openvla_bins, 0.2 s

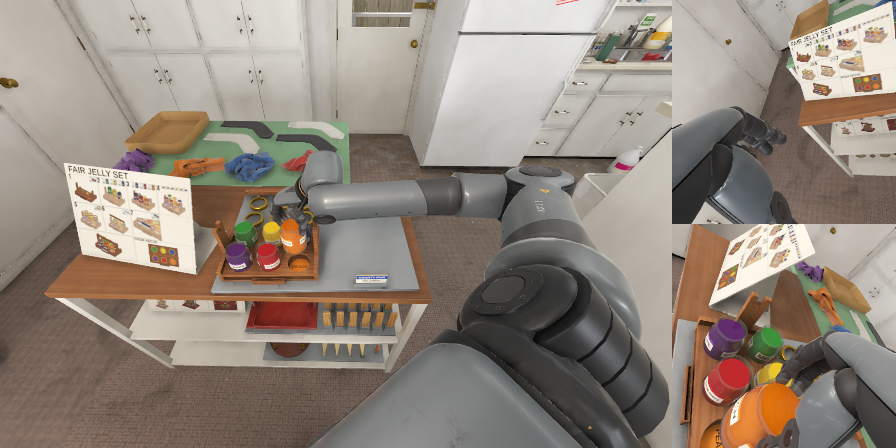R -116 2 666, 0 69 72, -81 -42 41, 52, tips 16 11 124, 27 81 125, 6 80 125, -13 42 57. L -554 186 165, 0 69 72, 57 59 -57, 96, tips 17 13 122, 29 -106 123, 6 -107 125, -18 -107 121. Base. Head -35 46. Camera 692, 0 -69 -72

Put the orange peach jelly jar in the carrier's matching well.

128 141 142 128 133 133 99 128 128 128 128 128 128 128 128 128 128 128 128 128 128 128 128 128 128 255 128 128 128 128 128 128 128 128 128 128 128 128 128 128 128 128 128
